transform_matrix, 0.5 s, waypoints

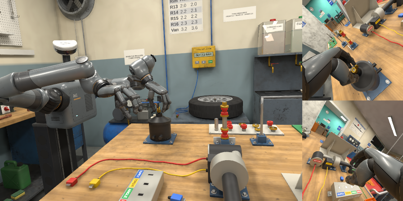R 614 -404 213, 53 -17 -83, 74 -39 55, 39, tips 17 19 124, 26 75 124, 6 75 124, -13 40 67. L 610 -91 151, 0 1 -100, -99 11 0, 30, tips 17 -23 123, 26 -70 125, 6 -70 125, -13 -40 66. Base. Camera 901 -1044 374, -32 93 -18, 95 31 -7
right matrix: 0.416 0.737 0.533 0.614 0.905 -0.391 -0.167 -0.404 0.085 0.552 -0.829 0.213; gripper: 0.039; thumb: 0.017 0.019 0.124; index: 0.026 0.075 0.124; middle: 0.006 0.075 0.124; ring: -0.013 0.040 0.067
left matrix: -0.113 -0.994 -0.003 0.610 -0.994 0.113 0.005 -0.091 -0.005 0.004 -1.000 0.151; gripper: 0.030; thumb: 0.017 -0.023 0.123; index: 0.026 -0.070 0.125; middle: 0.006 -0.070 0.125; ring: -0.013 -0.040 0.066
base: 0.000 0.000 0.000

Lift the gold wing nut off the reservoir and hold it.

right gripper: 0.040; index: 0.026 0.075 0.125; ring: -0.013 0.040 0.066
left matrix: -0.113 -0.994 -0.003 0.610 -0.994 0.113 0.006 -0.091 -0.005 0.004 -1.000 0.150; gripper: 0.023; thumb: 0.017 -0.026 0.123; index: 0.026 -0.066 0.125; middle: 0.006 -0.066 0.124; ring: -0.013 -0.040 0.067
